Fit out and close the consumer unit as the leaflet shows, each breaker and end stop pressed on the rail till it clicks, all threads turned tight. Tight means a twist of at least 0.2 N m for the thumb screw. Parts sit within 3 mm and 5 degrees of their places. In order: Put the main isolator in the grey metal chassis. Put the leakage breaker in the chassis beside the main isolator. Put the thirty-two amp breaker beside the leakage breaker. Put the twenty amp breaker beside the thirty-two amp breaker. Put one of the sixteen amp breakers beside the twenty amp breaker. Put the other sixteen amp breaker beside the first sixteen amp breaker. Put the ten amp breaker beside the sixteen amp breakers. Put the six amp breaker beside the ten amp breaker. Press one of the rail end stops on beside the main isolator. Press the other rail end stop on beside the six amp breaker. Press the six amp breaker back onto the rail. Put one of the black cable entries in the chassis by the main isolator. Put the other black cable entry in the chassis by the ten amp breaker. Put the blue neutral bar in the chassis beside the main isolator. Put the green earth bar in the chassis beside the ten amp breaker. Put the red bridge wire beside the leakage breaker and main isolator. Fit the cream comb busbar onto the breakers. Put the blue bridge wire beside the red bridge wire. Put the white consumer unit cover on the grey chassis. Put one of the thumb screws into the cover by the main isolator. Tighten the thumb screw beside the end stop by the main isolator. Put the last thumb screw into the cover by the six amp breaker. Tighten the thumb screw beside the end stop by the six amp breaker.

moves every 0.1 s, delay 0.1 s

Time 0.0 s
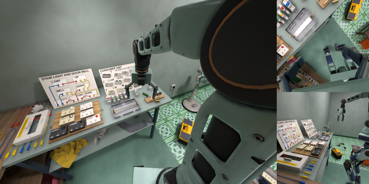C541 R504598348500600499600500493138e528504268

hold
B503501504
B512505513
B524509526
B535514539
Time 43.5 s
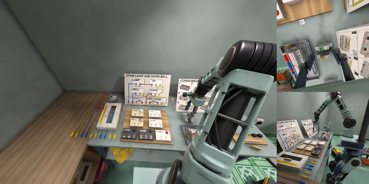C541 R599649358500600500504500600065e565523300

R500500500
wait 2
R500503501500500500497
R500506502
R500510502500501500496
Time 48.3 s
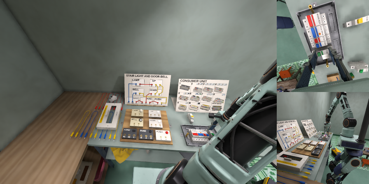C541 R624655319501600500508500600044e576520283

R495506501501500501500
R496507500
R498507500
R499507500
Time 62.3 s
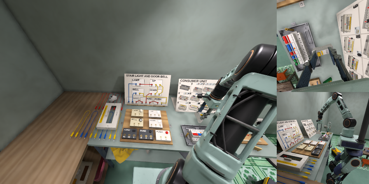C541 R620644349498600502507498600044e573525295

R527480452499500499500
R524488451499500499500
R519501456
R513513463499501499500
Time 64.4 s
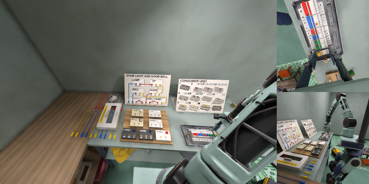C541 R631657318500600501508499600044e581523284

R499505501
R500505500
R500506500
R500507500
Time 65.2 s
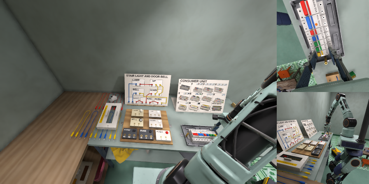C541 R631658319500600500508500600044e583524285

R500503500
R500500500500500500512
hold
hold
hold
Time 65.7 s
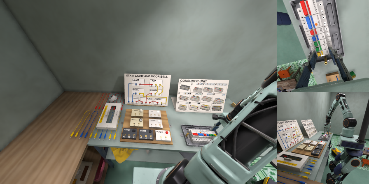C541 R631658318500600500508500600056e582524285

R500499500
R500496500
R500491500
R500482500
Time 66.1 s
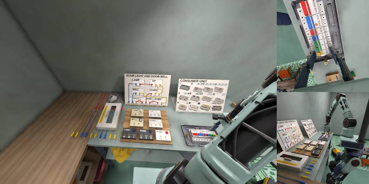C541 R631658318500600500508500600056e582524284

R498474501
R488473503500501500500
R477476507501502501500
R463484512501504502500e474486498
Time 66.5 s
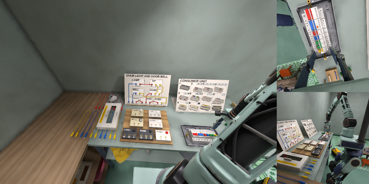C541 R629648319500600501509499600056e576519281

R451493517501505502500
R444498519501505502500
R442500519501505502500
R442500518501505502500
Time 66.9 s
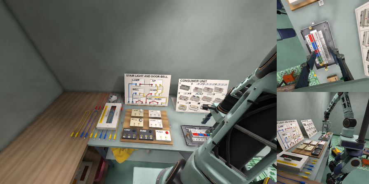C541 R609643326498600503516498599056e564513280

R442500519501506503503
R443500519502506503500
R442500519502505503500
R441500519501505503500
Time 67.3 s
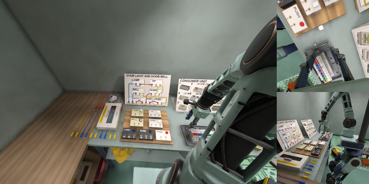C541 R580643336496600505525496597059e552509280

R442500519501505503500
R441500519501505503500
R442500519501506503500
R443500520501506503500
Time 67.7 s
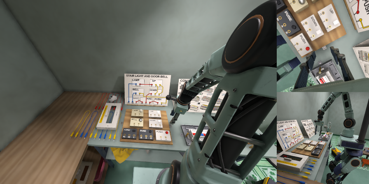C541 R558643343493600507532496595059e546509282

R443500521502505503500
R443500524502505503500
R445500526501505503500
R447500530501505503500
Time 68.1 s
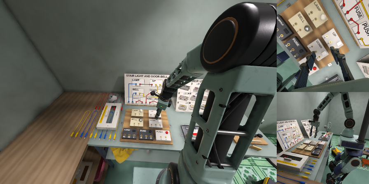C541 R530643355491599509541495591059e538511289

R448500532501505503503
R448500533501505503500
R449500533502505503500
R449500533502505503500
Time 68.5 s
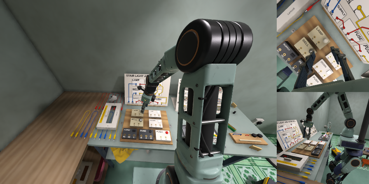C541 R507643369488599511548496587062e529516299

R449499532501505503500
R449500532501504502500
R449500533502504502500
R449500533502505503500
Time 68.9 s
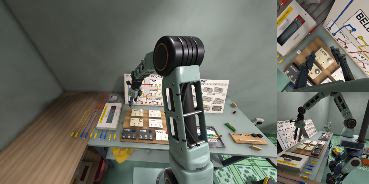C541 R487643382487598512554497584062e521523307

R450500532502505503500
R450500532501505503500
R449500533501505503500
R449500533502505503500
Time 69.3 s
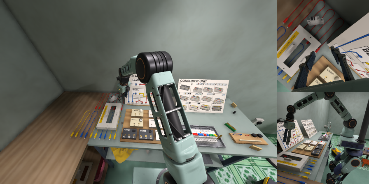C541 R462643399484598514561498579062e507539319

R449500532502504503503
R456505528502504503500
R464510525502504503500
R477513516
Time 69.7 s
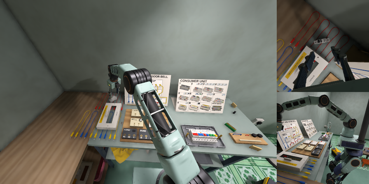C541 R441645412482597516567500575065e495560327

R488512508501501501500
R496506504
hold
hold
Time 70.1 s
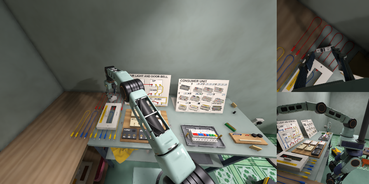C541 R437649415481597517568500574065e493566328

hold
R501502501500501500497
R503505501500502500500
R504510501500503500496
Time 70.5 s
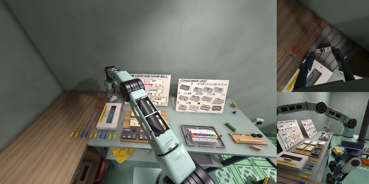C541 R437649415481597518568500573065e493566328

R505514501500503500500
R503517500
R502518500
R500514500
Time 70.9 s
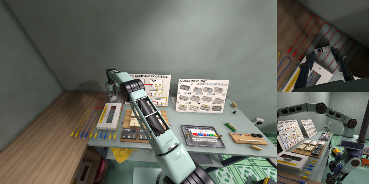C541 R439656416482597518571500571061e493568329

R500509500
R500504500
hold
hold
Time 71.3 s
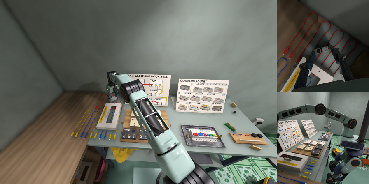C541 R439659416482597518571500571061e493569329

R500500500500501500472
hold
hold
hold
